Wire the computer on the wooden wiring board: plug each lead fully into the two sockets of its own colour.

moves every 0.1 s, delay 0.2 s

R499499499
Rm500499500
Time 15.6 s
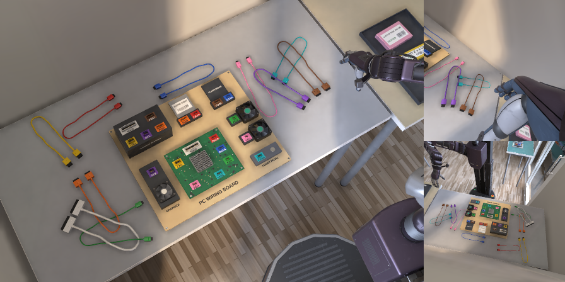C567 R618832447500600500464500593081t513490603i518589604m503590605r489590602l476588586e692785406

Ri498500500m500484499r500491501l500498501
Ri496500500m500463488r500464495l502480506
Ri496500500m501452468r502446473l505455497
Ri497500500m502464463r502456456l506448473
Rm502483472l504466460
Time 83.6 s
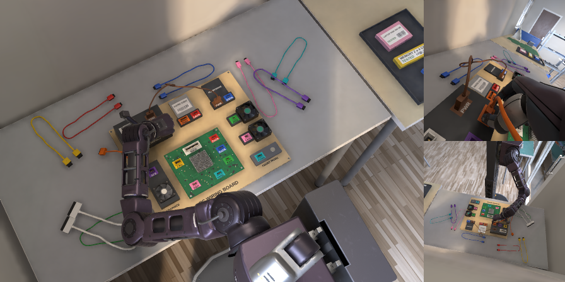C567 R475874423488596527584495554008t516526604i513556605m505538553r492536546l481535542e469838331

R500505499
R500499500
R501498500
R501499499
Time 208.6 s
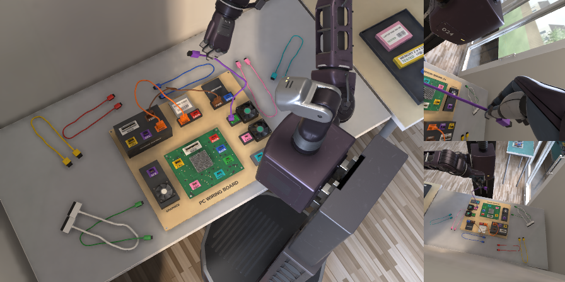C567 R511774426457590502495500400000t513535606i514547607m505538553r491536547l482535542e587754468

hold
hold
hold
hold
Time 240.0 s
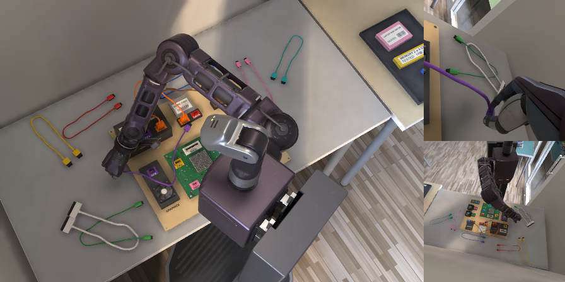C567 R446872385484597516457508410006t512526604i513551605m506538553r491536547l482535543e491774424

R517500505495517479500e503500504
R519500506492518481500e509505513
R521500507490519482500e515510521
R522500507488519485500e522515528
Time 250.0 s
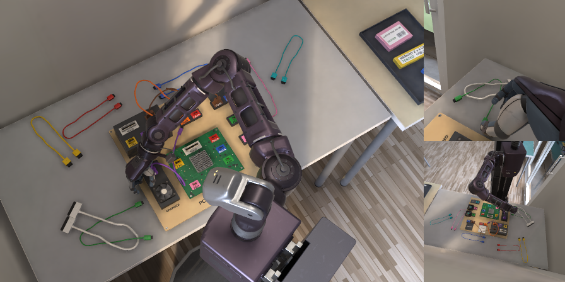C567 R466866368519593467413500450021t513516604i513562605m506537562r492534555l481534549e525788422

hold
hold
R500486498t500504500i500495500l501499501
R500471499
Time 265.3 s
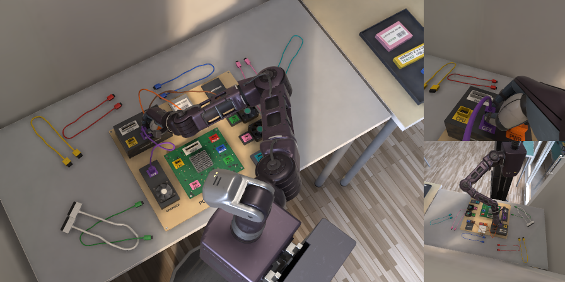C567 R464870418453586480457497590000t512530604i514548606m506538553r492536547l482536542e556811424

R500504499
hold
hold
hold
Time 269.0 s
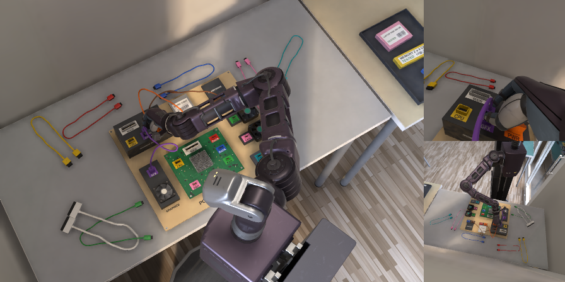C567 R465870418456588485457494590000t513531604i514547605m506538553r492536547l482536543e555812424

R503504499500501500500
hold
hold
R503505500
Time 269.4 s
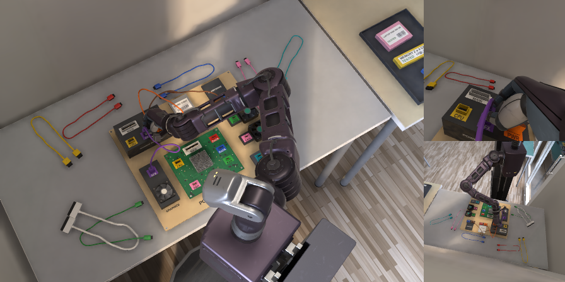C567 R465870418456588486457493590000t513531604i514547605m506538553r492536547l482536543e555812423

R503506500
R502507500
R502508499
hold
R503508500
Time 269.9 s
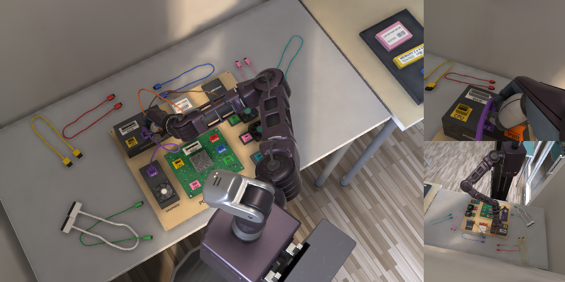C567 R465871418455588486457492590000t513531604i514548605m506538553r492536547l482536543e555812423

hold
hold
hold
hold
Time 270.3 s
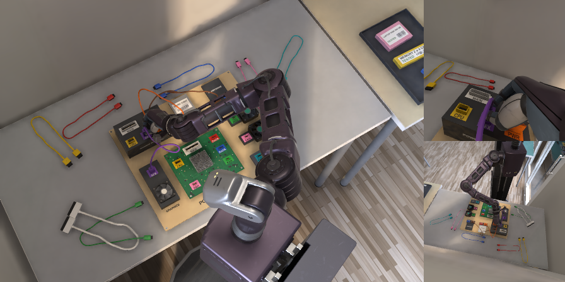C567 R465871418455588487457492590000t513531604i514548605m506538553r492536547l482535542e555812423

hold
hold
hold
R503508501
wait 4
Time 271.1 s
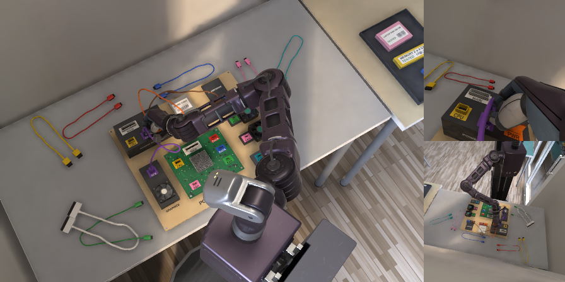C567 R465871418455588487457492590000t513531604i514548605m506538553r492536547l482535542e555812423

R502510500
R503512500
R503513500e499501500
R503514501
R502514500
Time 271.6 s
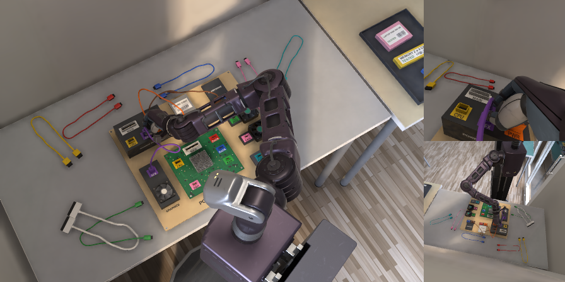C567 R465871418455588487458491590000t514531604i514548605m506538553r492536547l482535542e555812423

hold
hold
hold
hold
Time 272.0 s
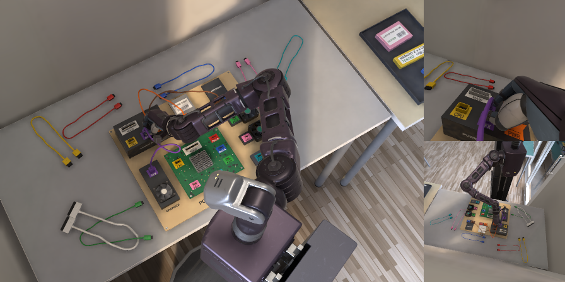C567 R465872418455588487458491590000t514531604i514548605m506538553r492536547l482535542e555812423

hold
hold
hold
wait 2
R502511500
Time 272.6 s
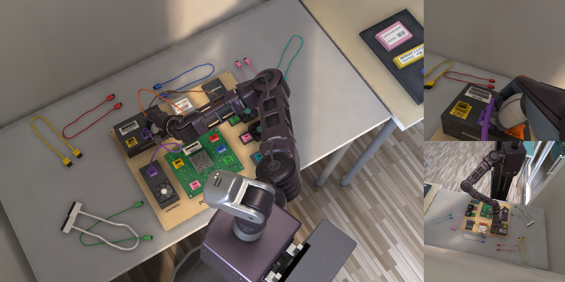C567 R465872418455588487458491590000t514531604i514548606m506538553r492536547l482535542e554812423

hold
R502512501
hold
hold
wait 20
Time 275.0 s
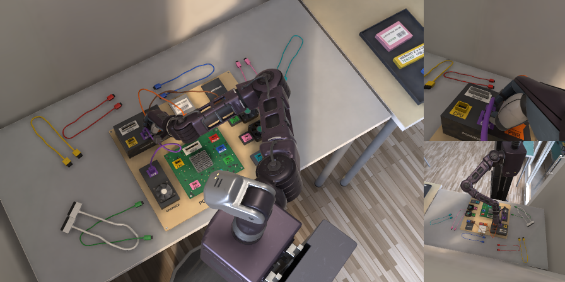C567 R465872418455588487458491590000t514531604i514548606m506538553r492536547l482535542e554813423

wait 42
R502513500
R502515500
hold
R502513501
R501505500
R499497500
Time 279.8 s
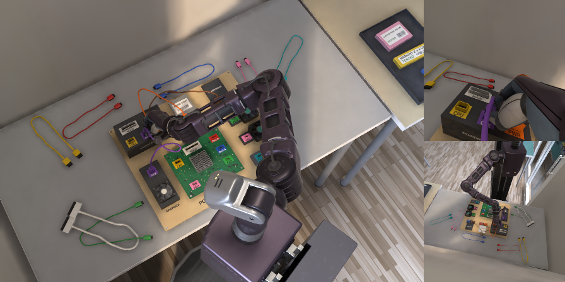C567 R465872418455588488458491590000t514532604i514548606m506538553r492536547l482535542e555813423

R499496500
hold
hold
hold
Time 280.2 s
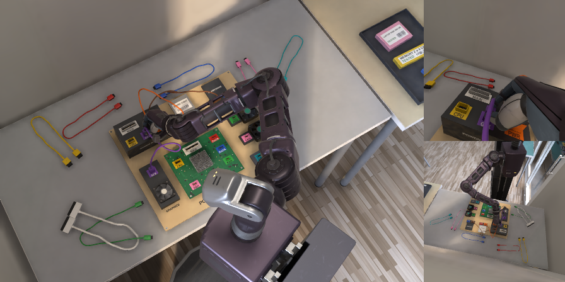C567 R465872418456589486458493590000t512531604i514548606m506538553r492536547l482535542e554812424

hold
R502507500
R504515500
R504517500
R503518501t504532482i507465479r500500499
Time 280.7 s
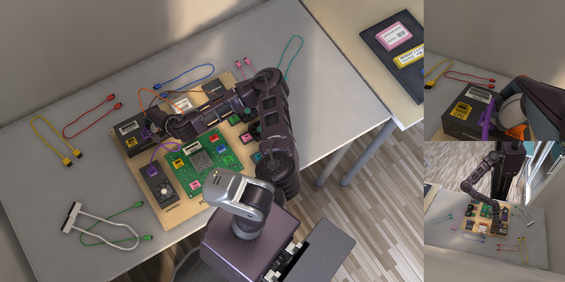C567 R465872418455588487458492590000t513532604i514548606m506538553r492536547l482535542e555813423

hold
R502515500
R501507500
R499499500
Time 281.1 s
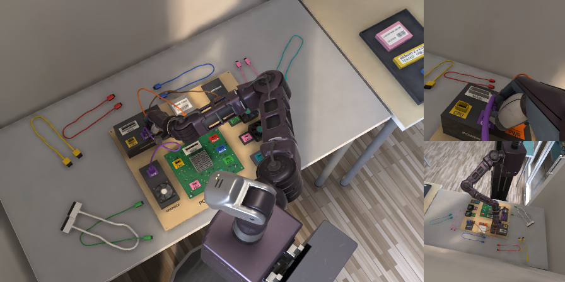C567 R465873418454588487457491590000t514533603i514549606m506538553r492536547l482535542e555813423

R499498500
hold
hold
R500499499i507465478
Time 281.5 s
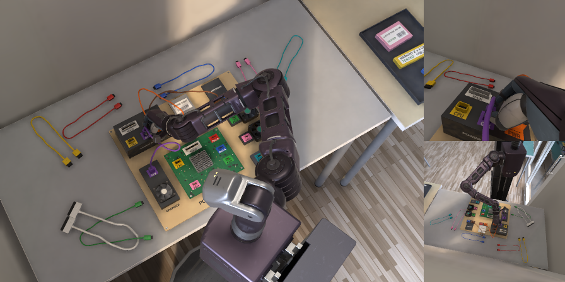C567 R465872418456589486458493590000t513532604i514549606m506538553r492536547l482535542e555813423

R501497499t503523489i505474486m500500501r500499501l500499502
R504488501t501503498i501494496m500499504r500498505l500499503e505489503
R509476502t500489501i499508499m500497507r500499505l501497506
R512460502t501488500i499511499m500499507r500499507l500498506
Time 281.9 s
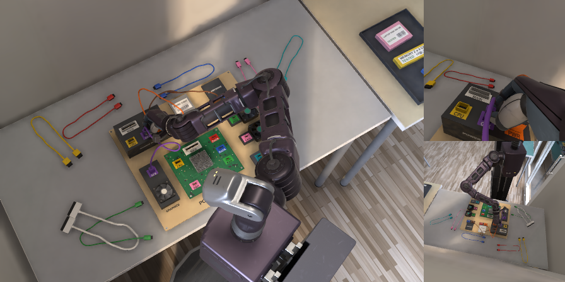C567 R465871418456589486458493590000t512531604i514549606m506538554r492535548l482535543e555812424

R512452500t500488501i499513501
R506451499t500494500i500506500m499501503r500499503
R502452498i500501500l500500501
R501462497e504480502
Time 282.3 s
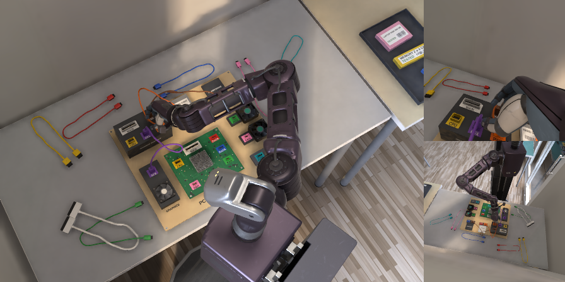C567 R469855419456589486458493590015t513520604i513559605m506537561r492534555l482532549e560805425

R501473497
R500486498
hold
hold
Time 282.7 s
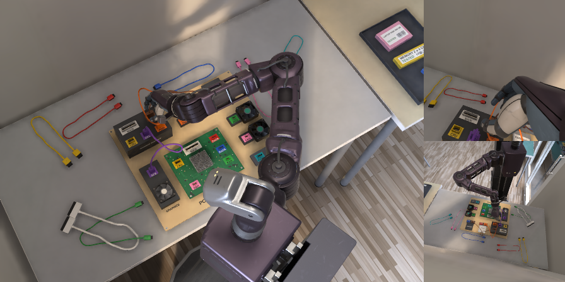C567 R470841418456589486458493590016t513519604i513559605m505537562r492534555l482532550e563796426

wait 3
R500500498
hold
hold
R500500499
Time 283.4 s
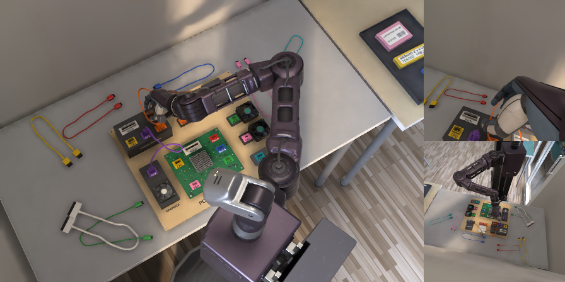C567 R470841418456589486457493590016t513519604i513559605m505537562r492534555l482532550e563796426

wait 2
B502503503
B506511512
B513523525
B519535537
B524545547
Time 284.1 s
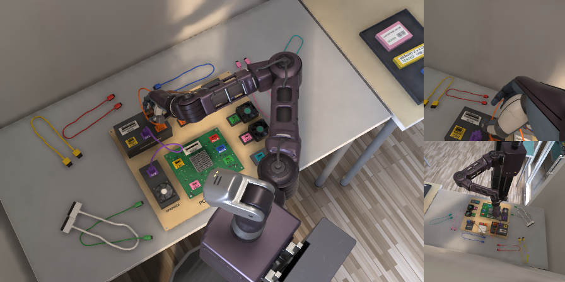C567 R466841415456588485455493589016t513519604i513559605m505537562r492534555l482532550e554796425

B526552554
B527554557
B527555557
B526551554
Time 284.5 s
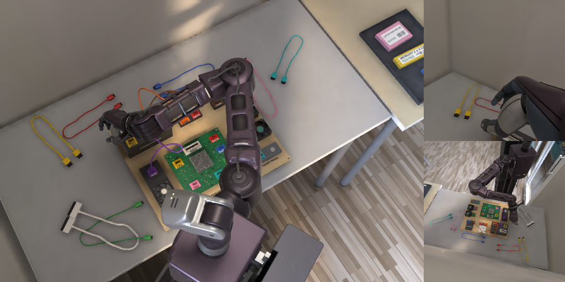C567 R434841397458589480445493583016t513519604i513559605m505537562r492534555l482532550e525796419

B524546549
B519536539
B514526527
B507513514
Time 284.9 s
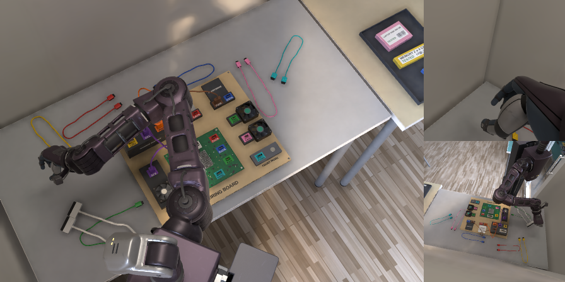C567 R395841365463589473431493572016t513519604i513559605m505537562r492534555l482532550e479796401

hold
hold
hold
hold
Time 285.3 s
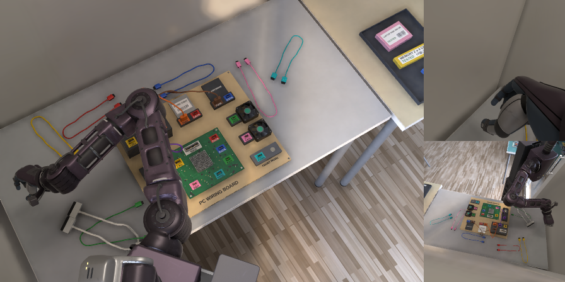C567 R389841357464589471428493569016t513519604i513559605m505537562r492534555l482532550e473796398

hold
hold
hold
hold
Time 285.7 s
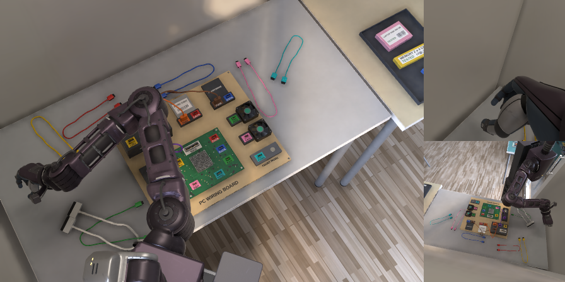C567 R389841358464589471428493569016t513519604i513559605m505537562r492534555l482532550e473796398

hold
hold
R507503511t500501500i500501500
R514507526t500505500i500497500
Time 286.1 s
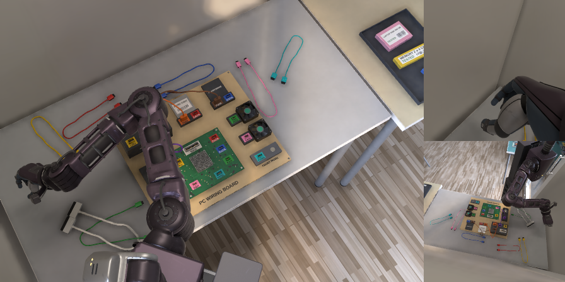C567 R389841358464589471428493569016t513519604i513559605m505537562r492534555l482532550e473796398

R522510541502500498500t500502500i500498500
R526511548503500496500t500503500i500497500
R527512551506501493500t500499500i500501500
R527512550508502491500t500504499i500497499
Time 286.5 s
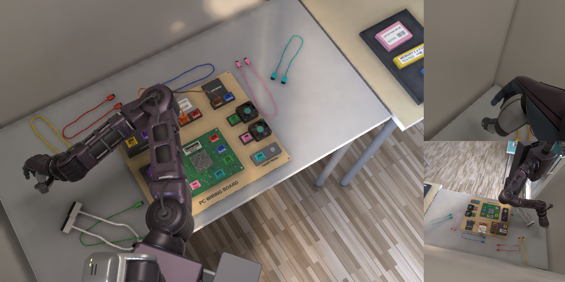C567 R394843368464589472428493569013t513522604i513558605m505537562r492534555l482532550e483796400

R526513550511502487500t500499500i499500500
R526513550513502484500
R525513550515503482500
R525512550517503480500
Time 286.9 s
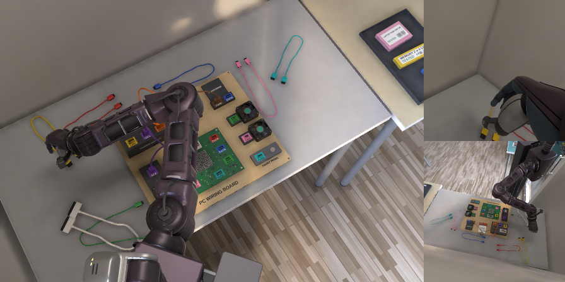C567 R407850392479597485429495570011t513523604i513557605m505537562r492534555l482532550e497793400

R524513550519503478500
R523513548519503478500e489499502
R523513547520503477500e486500501
R522512546520503477500
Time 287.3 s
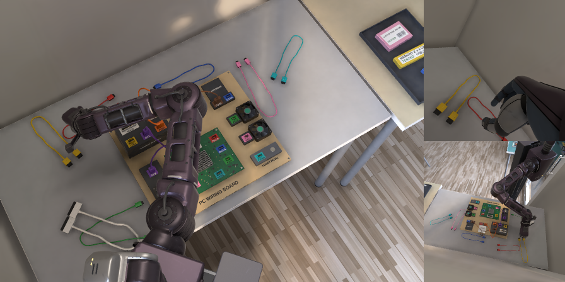C567 R417855412503600506430498572013t513522604i512558605m505537562r492534555l482532550e497793400

R522514545520503477500
R521516544520503477500
R520523542520503477500
R517531537519503478500
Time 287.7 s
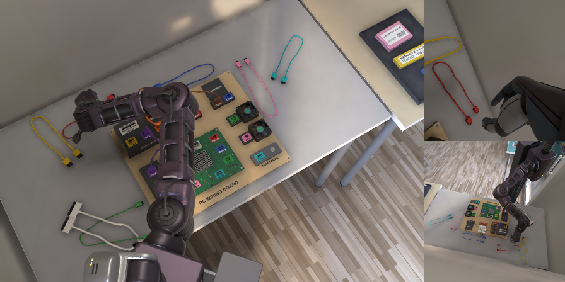C567 R429861435539586534434500575013t513522604i512558605m505537562r492534555l482532550e488795400

R511541525515502483500
R505546512510501489500
R501541503506500495500
R500532499
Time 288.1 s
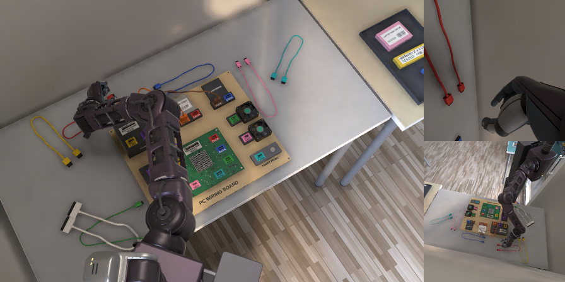C567 R436875449562562549437501578013t513521604i512558605m505537562r492534555l482532550e475806397

R500517498
R500506498
hold
hold
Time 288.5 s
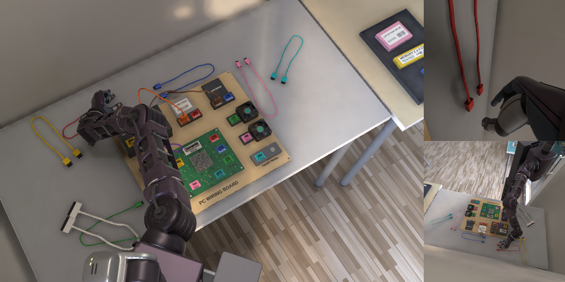C567 R436885450563558551437500578013t513521604i512558605m505537562r492534555l482532550e471812394

hold
hold
R500498499
hold
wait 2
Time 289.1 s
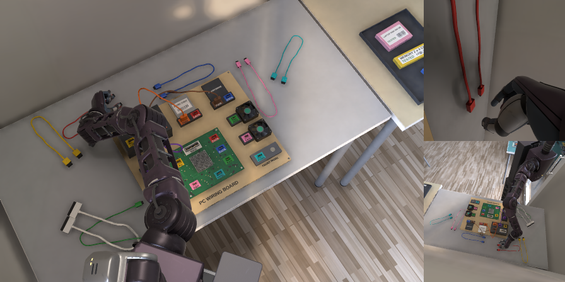C567 R436885450563559551437500578013t513521604i512558605m505537562r492534555l482532550e471812394

R500504499
R500510498499499500500e493504497
R500516498
R500518499499499500500
R500517499499499500500
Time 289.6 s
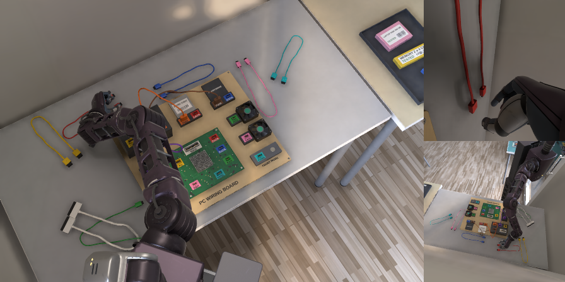C567 R436888450563559551437501577013t513521604i512558605m505537562r492534555l482532550e469813393

R500512499
hold
R500501498
hold
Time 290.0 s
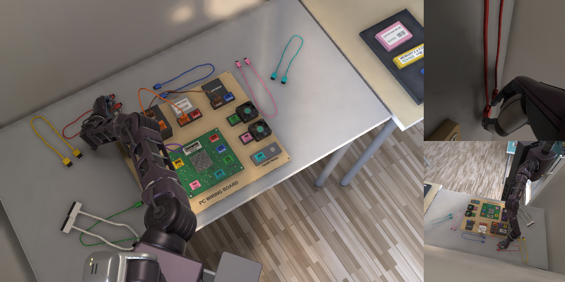C567 R436895450562559551436502577013t513521604i512558605m505537562r492534555l482532550e466818390

hold
Rt500504500i500496500
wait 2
Rt500503500i501496500
Rt500503500i501496500
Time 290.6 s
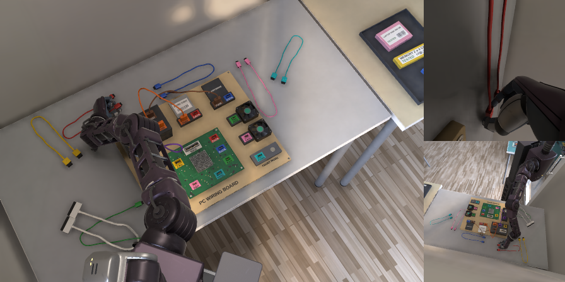C567 R436895450562559551436502577010t513524604i513555605m505537562r492534555l482532550e466818390

Rt500503500i500496500
Rt500501500
Rt500505498i500494498
Rt501510497i502490497m500500497r500500498l501501498
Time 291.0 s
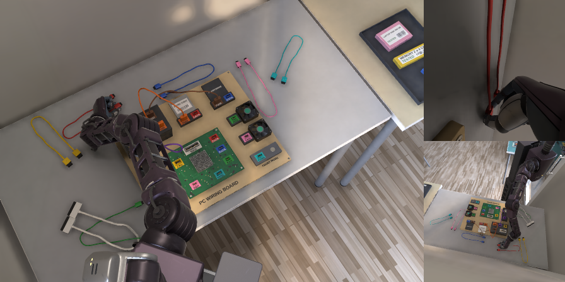C567 R436895450562559551436501577006t513526604i513553606m505537562r492534555l482532550e466818390

Rt500507498i501494498
Ri501494498r500500497
R500496499m500500497l500500498
R500493499r500500498
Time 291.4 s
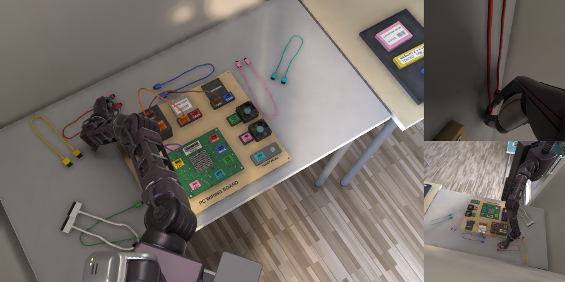C567 R436895450562559551436501577005t513527604i513551605m505537560r492534554l483533548e466818390

R501488499t501507498m500500497r500500498l500500498
R501485499
R501489499m500500498r500500498l500501498
hold
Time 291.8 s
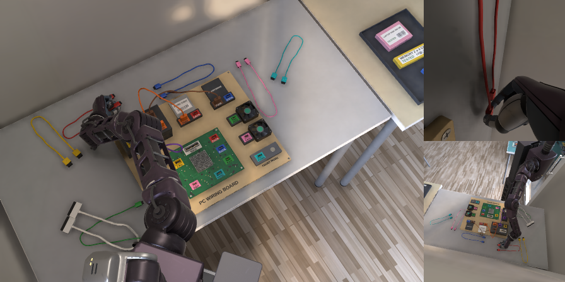C567 R436892450562559551436501577005t513527604i513551605m505537557r492534551l482533546e467816392

Rm500500498r500501498
R500499499
R500497499
R500484499
R501469499
